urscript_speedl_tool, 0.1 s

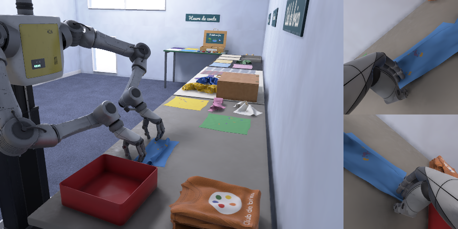R -142 568 1051, 4 100 -1, 96 -4 -27, 26, tips 15 30 134, 25 72 135, 6 72 135, -11 73 131. L -79 568 1280, 3 100 -1, -96 3 27, 26, tips 15 -29 134, 25 -72 135, 6 -72 135, -11 -73 131. Base. Camera 586, 1 33 94, 100 -3 0

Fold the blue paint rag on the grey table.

speedl(in_tool([0.001, -0.002, 0.013, 0.00, 0.00, 0.00]), a=5) # right
rq_move(191) # right
set_thumb([0.000, 0.000, 0.000]) # right
set_index([0.000, 0.000, 0.000]) # right
set_middle([0.000, 0.000, 0.000]) # right
set_ring([0.000, 0.000, 0.000]) # right
speedl(in_tool([0.000, 0.001, 0.014, 0.00, 0.00, 0.00]), a=5) # left
rq_move(191) # left
set_thumb([0.000, 0.000, 0.000]) # left
set_index([0.000, 0.000, 0.000]) # left
set_middle([0.000, 0.000, 0.000]) # left
set_ring([0.000, 0.000, 0.000]) # left
set_base([0.000, 0.000, 0.00])
